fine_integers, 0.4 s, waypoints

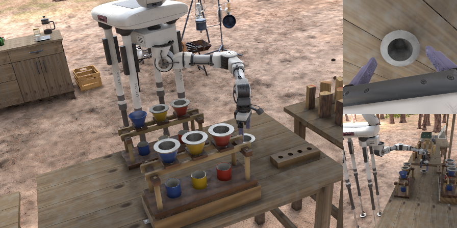R 796 87 87, 0 1 -100, 54 -84 -1, 110. Base. Camera 1988 -958 1010, -79 43 -45, 53 84 -12
79571,8723,8672,-30071,-8873,-3,10954,0,0,0

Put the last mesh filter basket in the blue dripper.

79630,8573,4999,-30132,-8880,60,10954,6,-20,-2
